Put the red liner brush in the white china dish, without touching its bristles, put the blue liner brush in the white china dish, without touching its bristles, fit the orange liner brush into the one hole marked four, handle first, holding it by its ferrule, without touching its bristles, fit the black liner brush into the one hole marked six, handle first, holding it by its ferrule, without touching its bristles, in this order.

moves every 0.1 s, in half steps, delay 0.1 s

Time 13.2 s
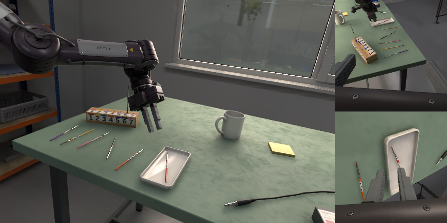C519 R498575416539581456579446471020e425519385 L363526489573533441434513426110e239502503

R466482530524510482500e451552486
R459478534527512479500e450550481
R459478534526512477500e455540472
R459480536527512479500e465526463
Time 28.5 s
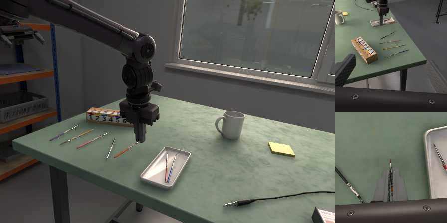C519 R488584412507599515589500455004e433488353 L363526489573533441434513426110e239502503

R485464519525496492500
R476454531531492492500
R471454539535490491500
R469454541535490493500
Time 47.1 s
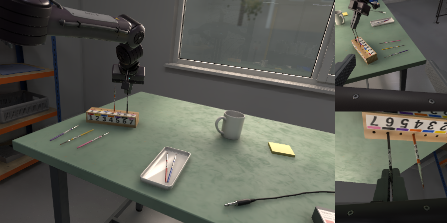C519 R468562468489577563401499484004e433500363 L362526489573533441434513426110e239502503

R497510499500500500514
hold
hold
hold
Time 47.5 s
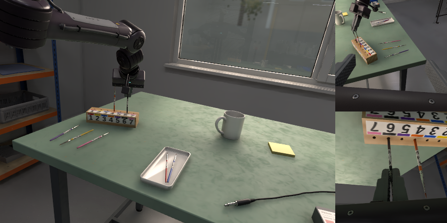C519 R468564468489577563401499484009e433500363 L362526489573533441434513426110e239502503

hold
hold
hold
hold
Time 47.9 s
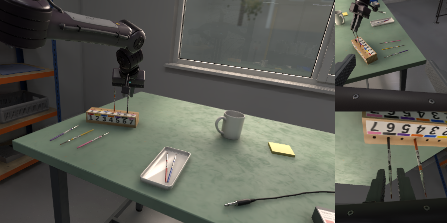C519 R468564468489577563401499484018e433500363 L362526489573533441434513426110e239502503

hold
R502488472
R511474444
R531454433
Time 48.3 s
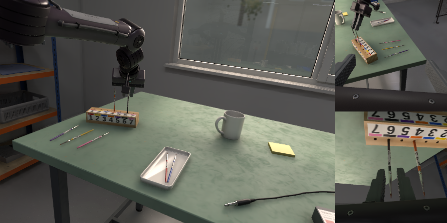C519 R470560461489577563401499484018e433496358 L362526489573533441434513426110e239502503

R546440439500500500540
R551440450500500500540
R543450463500500500540
R523470480500500500540
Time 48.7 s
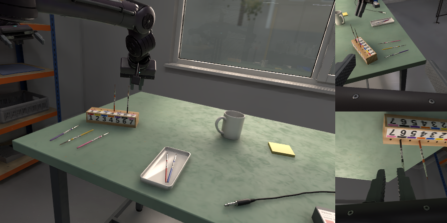C519 R481549451489577563401499485023e434488355 L363526489573533441434513426110e239502503

R504488492500500500540
R495498497500500500540
R495498497500500500540
R497498497500500500540
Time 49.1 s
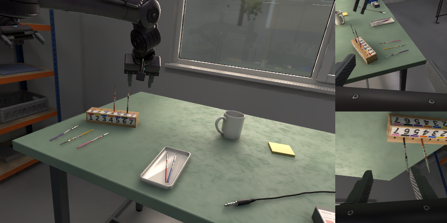C519 R481548451489577563401499484059e434487355 L362526489573533441434513426110e239502503

R495498497500500500540
R496498499500500500540
R496498499500500500530
hold
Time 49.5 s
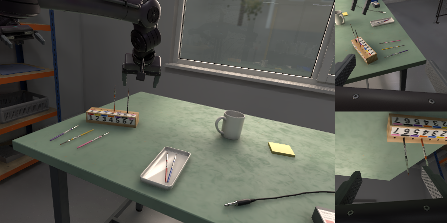C519 R481548451489577563401499484098e434488356 L362526489573533441434513426110e239502503

hold
hold
hold
hold
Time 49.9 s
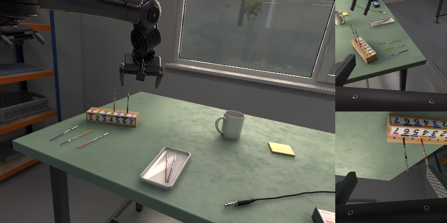C519 R481548451489577563401498484110e434488355 L362526489573533441434513426110e239502503

hold
hold
hold
hold
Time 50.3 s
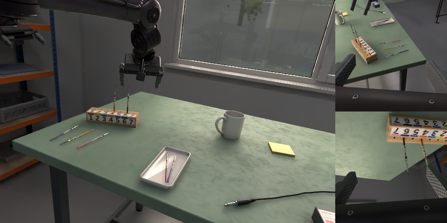C519 R481548451489577563401498484110e434488356 L362526489573533441434513426110e239502503

hold
hold
hold
hold
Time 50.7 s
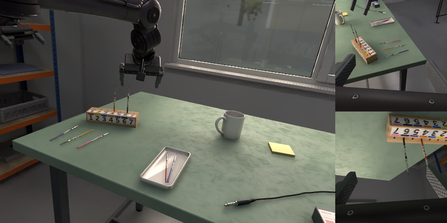C519 R481548451489577563401498484110e434488356 L362526489573533441434513426110e239502503

done
